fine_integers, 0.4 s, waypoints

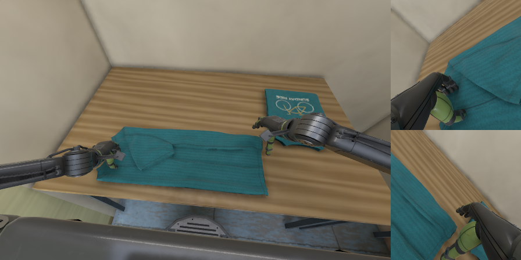R 442 -208 118, 0 0 -100, 97 26 0, 96, tips 15 -12 123, 21 106 124, 4 106 126, -13 107 122, -28 104 102. L 349 360 18, -1 0 -100, -97 -25 1, 50, tips 15 -15 124, 21 -79 125, 4 -80 125, -13 -80 122, -27 -82 109. Base. Head 6 54. Camera 94 8 629, 58 6 -81, 10 -100 0
44174,-20843,11759,-19096,-24902,-18,9600,1507,-1201,12308,2076,10578,12417,425,10611,12553,-1267,10656,12157,-2794,10438,10220,34891,36030,1826,24842,-19154,-139,4970,1519,-1466,12412,2103,-7910,12525,429,-7962,12504,-1276,-8023,12178,-2724,-8192,10912,0,0,0,981,9501

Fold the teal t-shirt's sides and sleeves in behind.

44172,-20849,11758,-19093,-24904,-21,9600,1516,-1197,12312,2073,10574,12420,428,10599,12475,-1273,10659,12158,-2787,10464,10225,34869,35978,1455,24842,-19155,-140,5061,1488,-1376,12504,2100,-8002,12548,430,-7967,12500,-1278,-8004,12175,-2707,-8193,10962,-4,0,0,975,9500
